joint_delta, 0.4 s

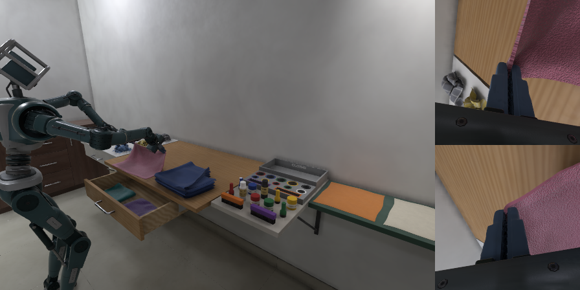R joints 65 60 -74 86 -110 40 114, 622 -334 958, 66 21 -72, -74 0 -68, 3. L joints 103 10 -137 92 26 -44 -144, 615 40 950, 80 -16 -58, -59 0 -81, 2. Torso joints 443. Base. Camera -163 -1512 1403, 71 64 -29, 67 -74 -1

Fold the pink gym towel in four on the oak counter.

R503495500492509505485502 L496493497469510522489501 B500500500
